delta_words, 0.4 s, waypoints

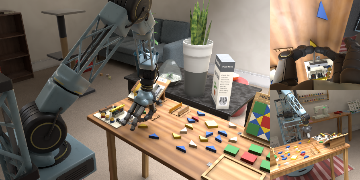R 31 706 1159, -10 99 -9, -76 -13 -64, 0, tips 0 -14 158, 30 101 173, 0 9 160, -30 110 169. Base. Camera 754, -1 41 91, 100 2 0

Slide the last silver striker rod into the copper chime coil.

R left 65 down 7 away 83 ccw 4 tipleft 1 open 1t500503498i500500500m500494497r500501499 B500500500
